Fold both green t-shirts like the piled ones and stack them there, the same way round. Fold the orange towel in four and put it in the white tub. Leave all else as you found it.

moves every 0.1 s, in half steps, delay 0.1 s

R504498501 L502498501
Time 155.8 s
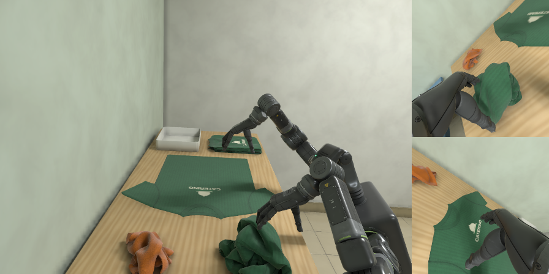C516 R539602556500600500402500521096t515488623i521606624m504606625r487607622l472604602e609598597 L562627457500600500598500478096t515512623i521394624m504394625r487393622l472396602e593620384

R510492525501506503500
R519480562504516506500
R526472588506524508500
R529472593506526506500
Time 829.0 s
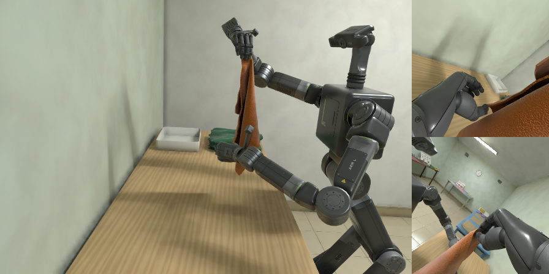C516 R543510567511586451519450416000t516548621i516560625m504555624r488553622l472555609e573533644 L530599558522520595597500478029t515475624i521431625m504431625r488430622l472428609e599609455

hold
hold
hold
hold
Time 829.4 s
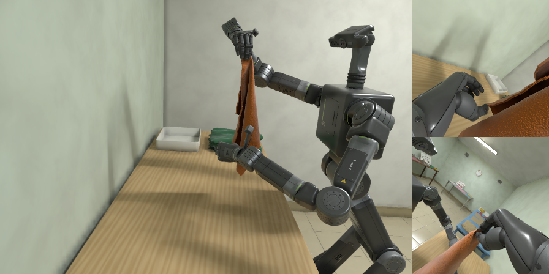C516 R543510567511586451519450416000t516548621i516560625m504555624r488553622l472555609e573533644 L529599558522520595597500478029t515475624i521431625m504431625r488430622l472428609e599609455

hold
hold
hold
hold
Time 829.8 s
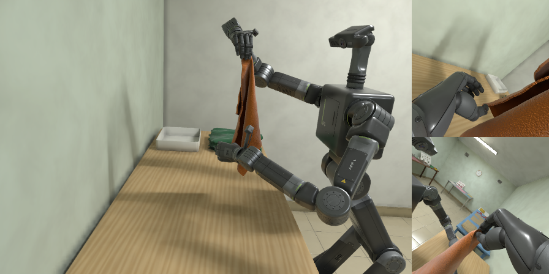C516 R543510567511586451519450416000t516548621i516560625m504555624r488553622l472555609e573533644 L529599558522520595597500478029t515475624i521431625m504431625r488430622l472428609e599609455

hold
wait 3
L506506508503494499500
L510512519507490498500
L514514526509488499500
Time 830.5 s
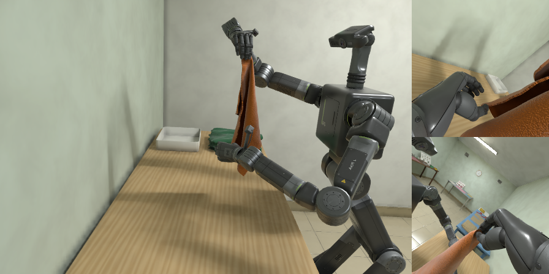C516 R542510567511586451519450416000t516548621i516560625m504555624r488553622l472555609e573533644 L530600558520520596598500479029t515475624i521431625m504431625r488430622l472428609e600609455

L512512525509488499500
L510506527
L506502532
L503502533
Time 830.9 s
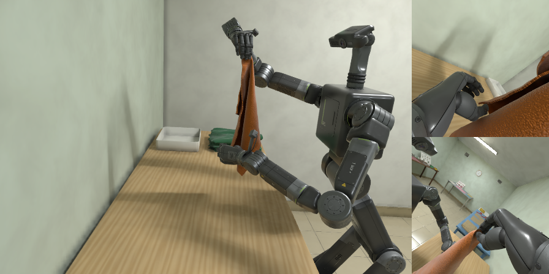C516 R543510567511586451520450416000t516548621i516560625m504555624r488553622l472555609e573533644 L531602564514514598599500486029t515475624i521431625m504431625r488430622l472428609e603614459

L503502533
L503502533
R504496499 L504502531t500498500i500501500m500502500r500502500l500502500
L503500520t500497500m500501500r500505500l500505500
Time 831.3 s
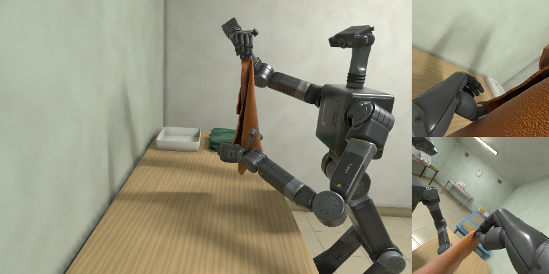C516 R542510567511586451519450416000t516548621i516560625m504555624r488553622l472555609e573533644 L532603571514514598599500486029t515475624i521431625m504431625r488430622l472428609e602617465

L504500508t501489498i500504499m500502499
L504498499t500497500i500503500m500503500
L505498498t500497501i500503501m500504501r500503500l501503500
L504498499t499500501i500502501
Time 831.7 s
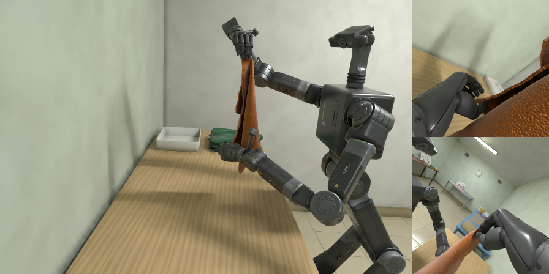C516 R543510567511586451519450416000t516548621i516560625m504555624r488553622l472555609e573533644 L532603573514514598599500486020t516468623i521434624m504433624r488435622l472433609e601618467

L504498499t500498500i500504500m500505500r500505500l500505500
Lt500496500i500506500m500505500
L504498499t501493498i500504499m500502499r500505500l500504500
L506498502t500499500i500501500m500502500r500502500
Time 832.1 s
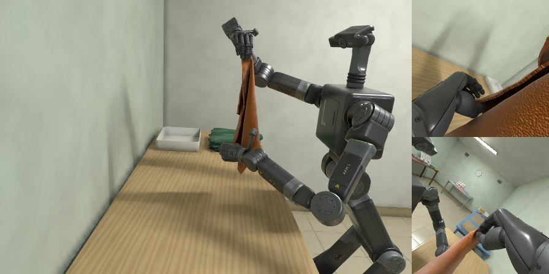C516 R543510567511586451519450416000t516548621i516560625m504555624r488553622l472555609e573533644 L533603573514514598599500486014t515468624i521438625m504439625r488439622l472438609e602618467

Lt500497500i500505500m500505500r500505500l500505500
Li500503500r500506500l500506500
L504498499i500505500m500505500
Lt500497500i500505500m500506500r500506500l500506500
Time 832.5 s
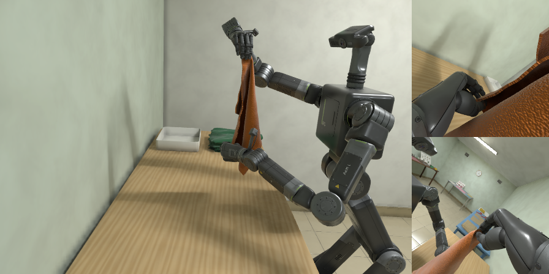C516 R543510567511586451519450416000t516548621i516560625m504555624r488553622l472555609e573533644 L533603574514514598599500486006t515464624i521442625m504443626r488444622l472443609e602618468

Lt499496500r500506500l500506500
Li500505500m500506500l500506500
Lt500495500i500506499m500506499
Lt500494500i500507499r500502499
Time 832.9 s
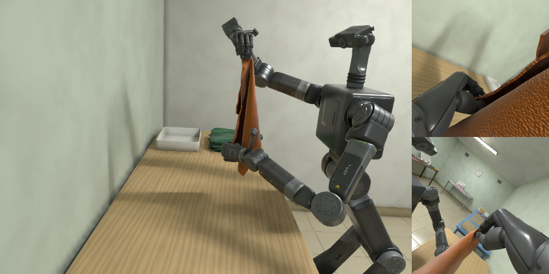C516 R543510567511586451519450416000t516548621i516560625m504555624r488553622l472555609e573533644 L533604574514514598599500486000t515462625i521446626m504448626r487451622l472450610e602618467

Lm501502499
Lt502480493i499512496m501507497
Lt504465483i498519491m502511494
Lt506457475i497524488m501514492
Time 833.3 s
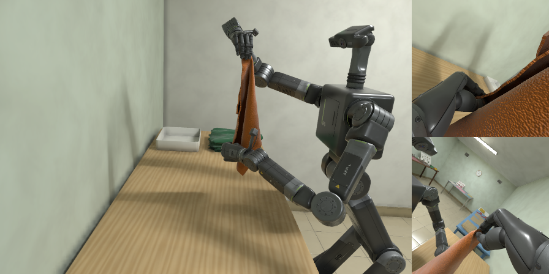C516 R543510567511586451519450416000t516548621i516560625m504555624r488553622l472555609e573533644 L533604574514514598599500486000t515463626i522448626m504450626r487453621l472451609e602618467

Lt506458476
hold
hold
hold
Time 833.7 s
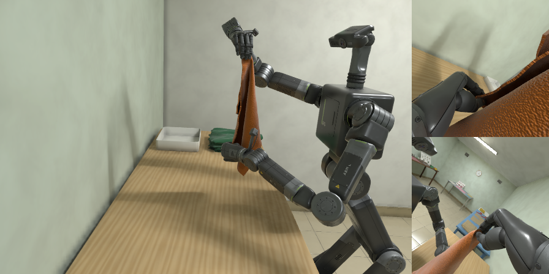C516 R543510567511586451519450416000t516548621i516560625m504555624r488553622l472555609e573533644 L533604574514514598599500486000t515461625i521448626m506451626r487453621l472451609e602618467

hold
hold
hold
hold
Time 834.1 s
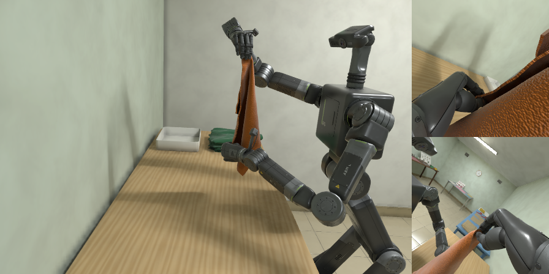C516 R543510567511586451519450416000t516548621i516560625m504555624r488553622l472555609e573533644 L533604574514514598599500486000t515461625i521448626m506451626r487453621l472451609e602618467

hold
hold
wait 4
R501512522500502500500 L500494475488498504500
R499528544498504499500 L497490448476498507500
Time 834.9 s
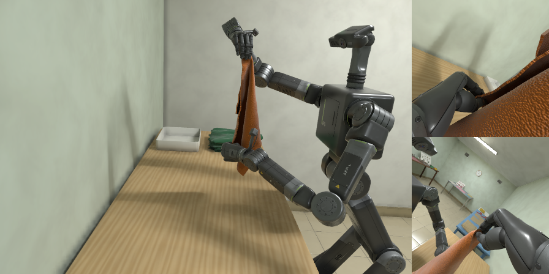C516 R543510567511586451519450416000t516548621i516560625m504555624r488553622l472555609e573533644 L533604574514514598599500486000t515461625i521448626m506451626r487453621l472451609e602618467

R500534555498506499500 L495488437470498507500
R502534556498506499500 L497488437468498506500
R500534555500506500500 L497488437468498508500
R499534552500506500500e523526542 L497488437468498508500
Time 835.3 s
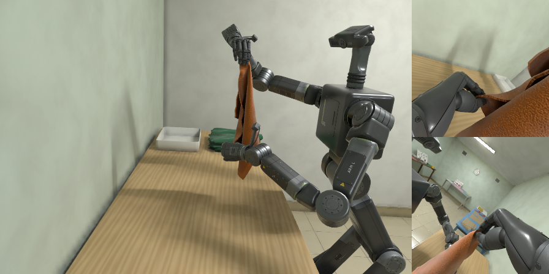C516 R542516577509586450516449416000t516548621i516560625m504555624r488553622l472555609e576540652 L532602561511534593599502488000t515461625i521448626m506451626r487453621l472451609e601612458

R499540546498506499500e525526543 L496480439468498508500
R496544541498506499500e527536539 L496472444466496507500
R494548540498506499500 L497468448465496509500
R492548540498508499500 L497468448465496509500
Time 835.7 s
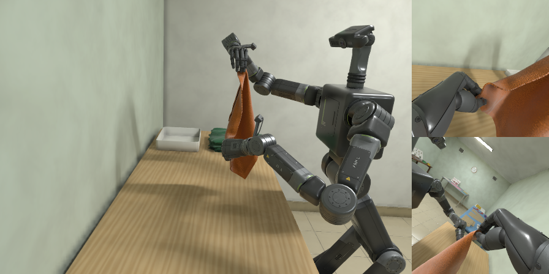C516 R541525587507585448512448416000t516548621i516560625m504555624r488553622l472555609e582546661 L531600549506555583599504489000t515460625i521448626m506451626r487453621l472451609e599603449

R495548539498508499500 L497468448465496509500
R495548539498506499500 L499468449465496509500
R495548539498506499500 L499470449465496509500
R494548536498508499500 L498468451466496507500
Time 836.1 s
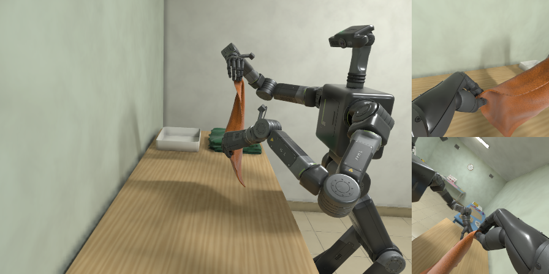C516 R539536595505584447507446416000t516548621i516560625m504555624r488553622l472555609e587554668 L529594537500575566599509491000t515460625i521448626m506451626r487453621l472451609e596593443

R495550528497508501500e527524524 L497464459466494505500
R493554519499506502500 L498462470468494506500
R493556514500506500500 L498462476470494507500
R493556514498508499500 L498460476470494507500
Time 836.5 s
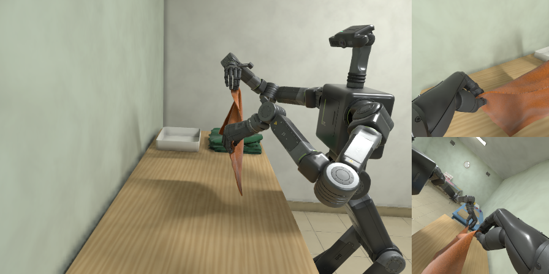C516 R537547601502584445503445416000t516548621i516560625m504555624r488553622l472555609e593560673 L528588527493588546599511493000t515460625i521448626m506451626r487453621l472451609e591584442

R493554514498508499500 L498460476468494506500
R495554513497508501500 L498460476468494506500
R495554513497508501500 L498462476471494505500t505460477
R493554513498508499500e523518512 L498462474471494505500
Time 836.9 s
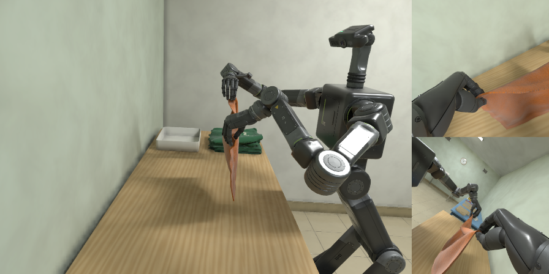C516 R535559604499583444498444417000t516548621i516560625m504556624r488553622l472555609e597566675 L527580522488596525599514494000t515460625i521448626m506451626r487453621l472451609e585577444

R493554513498508499500 L498462474470494507500
R494550511500506500500 L498464476473494505500
R497532508500504500500 L499476485482496502500
L500490494493500502500
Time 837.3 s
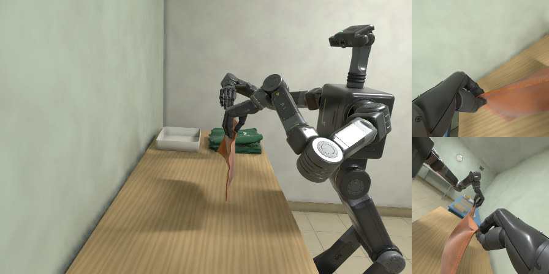C516 R533571607496582443494443418000t516548621i516560625m504556624r488553622l472555609e602570678 L526573516483598504598517495000t515460625i521448626m506451626r487453621l472451609e579569447

hold
L503500497500500500500
hold
R503498499
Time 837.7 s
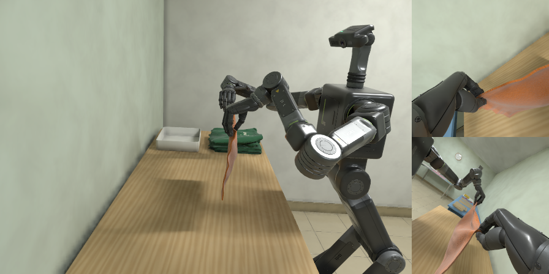C516 R533572608495582443493443418000t516548621i516560625m504556624r488553622l472555609e603571678 L526572515483598501598517495000t515460625i521448626m506451626r487453621l472451609e579568447

hold
hold
hold
hold
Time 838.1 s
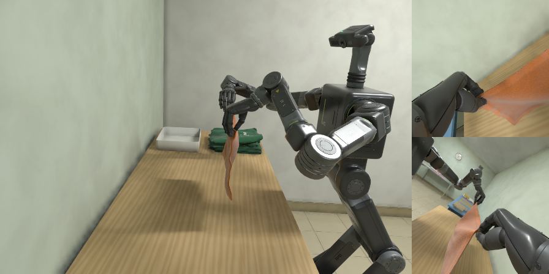C516 R533572608495582443493443418000t516548621i516560625m504556624r488553622l472555609e603571678 L526572515483599501598517495000t515460625i521448626m506451626r487453621l472451609e579568447

hold
hold
hold
hold
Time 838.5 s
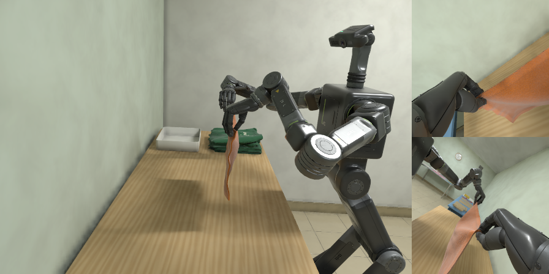C516 R533572608495582443493443418000t516548621i516560625m504556624r488553622l472555609e603571678 L526572515483599501598517495000t515460625i521448626m506451626r487453621l472451609e579568447

hold
hold
hold
hold
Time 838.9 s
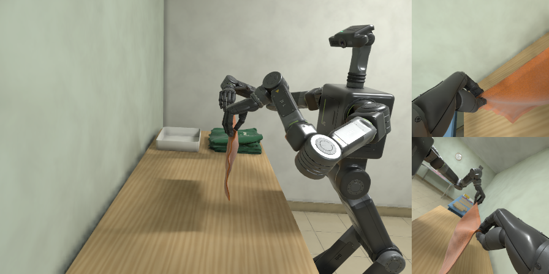C516 R533572608495582443493443418000t516548621i516560625m504556624r488553622l472555609e602571678 L526572515483599501598517495000t515460625i521448626m506451626r487453621l472451609e579568447

hold
hold
hold
hold
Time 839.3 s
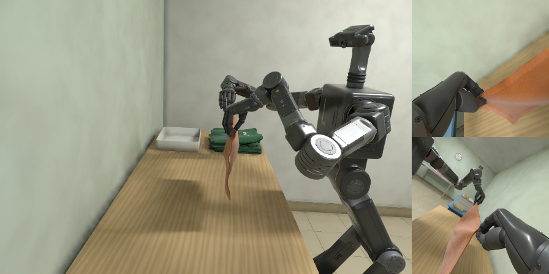C516 R533572608495582443493443418000t516548621i516560625m504556624r488553622l472555609e602571678 L526572515483599501598517495000t515460625i521448626m506451626r487453621l472451609e579568447

hold
hold
hold
hold
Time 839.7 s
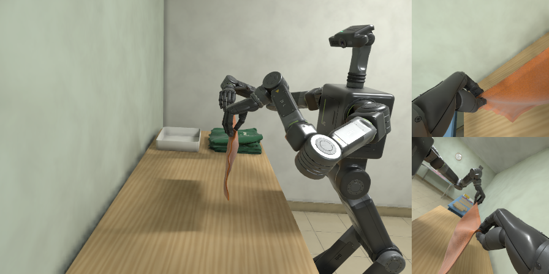C516 R533572608495582443493443418000t516548621i516560625m504556624r488553622l472555609e602571678 L526572515483599501598517495000t515460625i521448626m506451626r487453621l472451609e579568447

hold
hold
hold
hold
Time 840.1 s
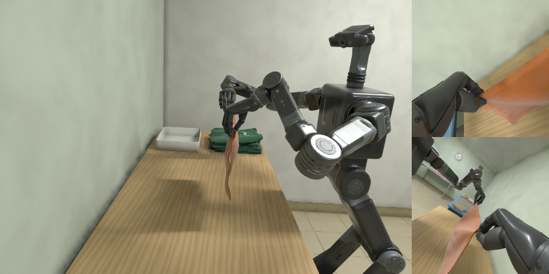C516 R533572608495582443493443418000t516548621i516560625m504556624r488553622l472555609e603571678 L526572515483599501598517495000t515460625i521448626m506451626r487453621l472451609e579568447

hold
hold
hold
hold
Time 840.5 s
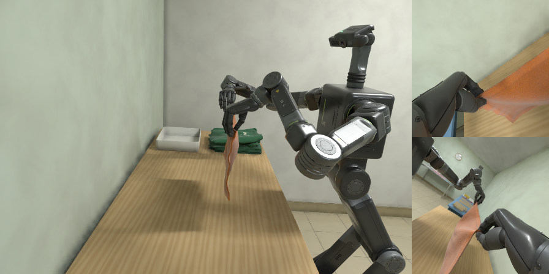C516 R533572608495582443493443418000t516548621i516560625m504556624r488553622l472555609e603571678 L526572515483599501598517495000t515460625i521448626m506451626r487453621l472451609e579568447

hold
hold
hold
hold
hold
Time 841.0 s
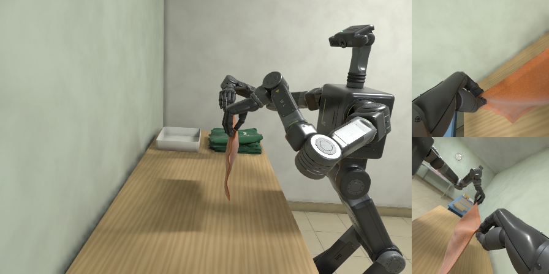C516 R533572608495582443493443418000t516548621i516560625m504556624r488553622l472555609e603571678 L526572515483599501598517495000t515460625i521448626m506451626r487453621l472451609e579568447

hold
hold
R489526500 L492524499
R478554503 L479550499501500498500e511518493
R471570503502500501500 L473564499499500496500
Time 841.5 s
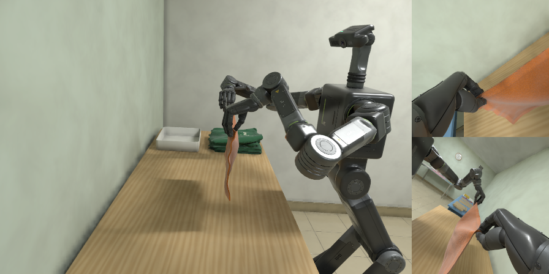C516 R532574608495582443493443418000t516548621i516560625m504556624r488553622l472555609e602572677 L525574515483598501598517495000t515460625i521448626m506451626r487453621l472451609e579569447

R470568502 L473560499
R471568503 L475560500501500498500
R475564504502500501500e485518482 L477560498501500498500
R484558503504500499500 L486552497499500496500
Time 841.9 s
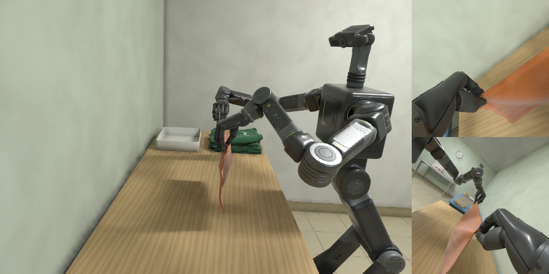C516 R525589608495582443493443418000t516548621i516560625m504556624r488553622l472555609e599578673 L519587515485599501599515495000t515460625i521448626m506451626r487453621l472451609e581574447

R494552500506502500500 L494546498
R498548499506502500500 L498542499499500496500
R501544498 L501540498
R511538498 L511536500501500498500
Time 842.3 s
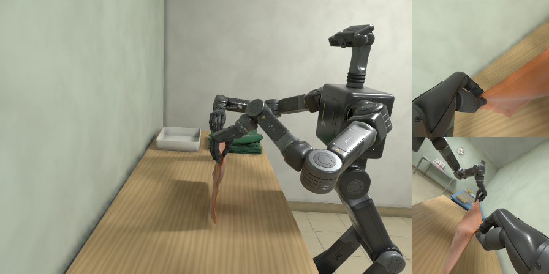C516 R523601609495584446493446416000t516548621i516560625m504556624r488553622l472555609e598581671 L517598515489599500599511495000t515460625i521448626m506451626r487453621l472451609e583579447

R522532499502500501500 L522530497
R528526499 L529526497
R530524498 L530526498
R535526497 L532528499
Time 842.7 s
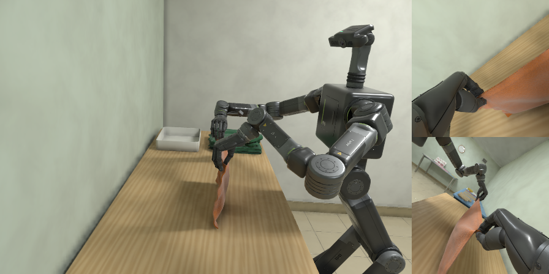C516 R525608609495585447493447416000t516548621i516560625m504556624r488553622l472555609e601584672 L519605515489599501599511495000t515460625i521448626m506451626r487453621l472451609e586582445

R537528498e529504519 L537528498
R541528497 L541528497501500498500
R541528497 L541528497e520504486
R541530497 L541530497499500497500
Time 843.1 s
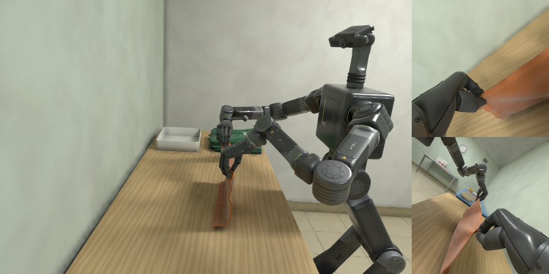C516 R533615608495585447493447415000t516548621i516560625m504556624r488553622l472555609e608585676 L527612514490599501599510495000t515460625i521448626m506451626r487453621l472451609e590585443

R541530497 L541530497
R541530497 L541530497
R541528497 L539528497501500498500
R539530499 L539532497
